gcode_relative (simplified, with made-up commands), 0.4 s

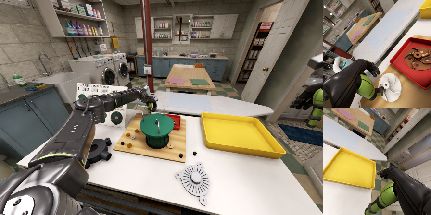R 578 -238 1209, -1 0 -100, 100 -4 -1, 96, tips 15 -12 123, 21 106 124, 4 106 125, -13 107 122, -28 104 102. L 668 423 947, -1 2 -100, -100 0 1, 37, tips 15 -21 124, 24 -73 126, 6 -73 125, -10 -40 66, -21 -39 59. Base. Camera 103 43 1423, 74 39 -55, 47 -88 0

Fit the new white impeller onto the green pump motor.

T2 G91 G1 X-0.4 Y6.3 Z-8.7 A-0.1 B0.0 C-3.8 S36.6
